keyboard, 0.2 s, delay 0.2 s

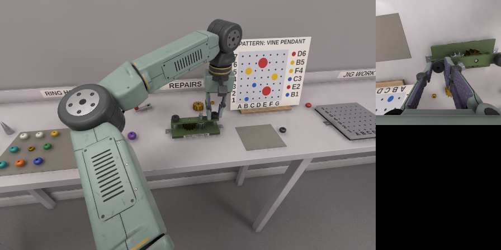R 92 374 498, 0 100 0, -100 0 -1, 25. Camera 444, 0 66 76, 100 0 0

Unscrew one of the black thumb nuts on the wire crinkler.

> q11 x25
